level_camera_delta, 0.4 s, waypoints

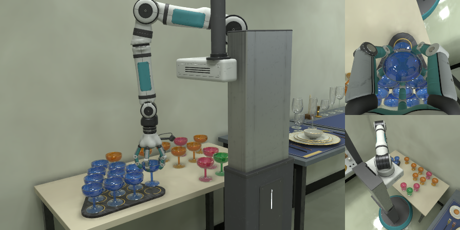R -112 523 1464, 0 100 0, -74 0 -67, 80, tips 0 -48 146, 44 -15 146, 28 38 146, -28 39 146, -45 -14 146. Base. Camera 1398, -1 20 98, 100 3 0

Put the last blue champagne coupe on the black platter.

R502500501500500500485t500515496i481505495m486484494r514483494l521504495 B500500500
